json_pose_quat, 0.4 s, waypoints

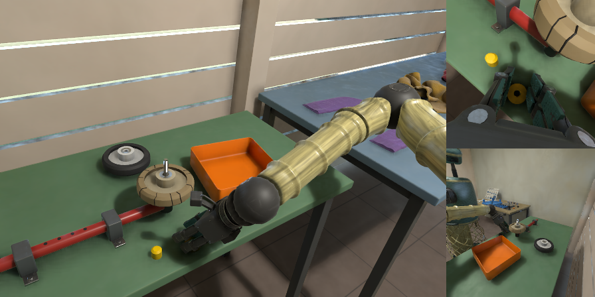R 675 -157 30, 62 6 -79, 10 -100 0, 35. Camera 347 275 628, 43 -72 -54, -82 -56 9
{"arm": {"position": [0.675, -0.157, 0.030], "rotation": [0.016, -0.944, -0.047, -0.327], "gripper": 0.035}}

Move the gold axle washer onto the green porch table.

{"arm": {"position": [0.674, -0.157, 0.028], "rotation": [0.016, -0.944, -0.047, -0.326], "gripper": 0.053}}
